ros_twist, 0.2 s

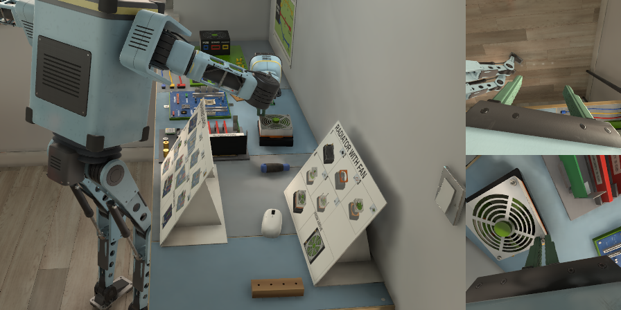R 491 -329 76, 0 0 -100, -42 91 0, 8. L 240 420 262, 0 1 -100, 91 41 1, 82. Base. Camera -1086 -1295 1021, 70 49 -53, 58 -81 2

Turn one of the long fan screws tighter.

right_twist: {linear: {x: -0.001, y: -0.002, z: 0.000}, angular: {x: 0.00, y: 0.01, z: -0.11}}
right_gripper: {position: 0.000}
left_twist: {linear: {x: 0.000, y: 0.000, z: 0.000}, angular: {x: 0.00, y: 0.00, z: 0.00}}
left_gripper: {position: 0.082}
cmd_vel: {linear: {x: 0.000, y: 0.000}, angular: {z: 0.00}}
